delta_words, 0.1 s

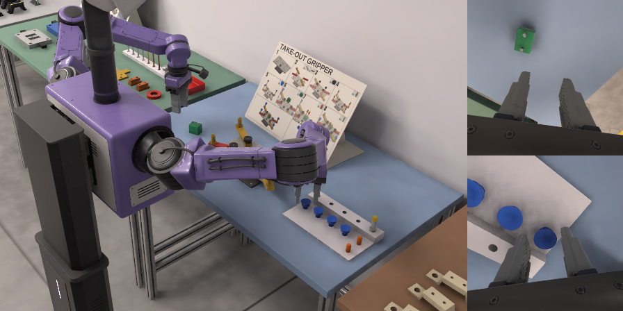R 223 1047 1331, 0 100 0, -100 0 8, 42. L -169 967 1727, 1 100 0, -41 0 -91, 40. Base. Camera 1938, 1 56 83, 100 -1 0

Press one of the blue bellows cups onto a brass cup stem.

R down 11 tipaway 0 L right 0 B500500500
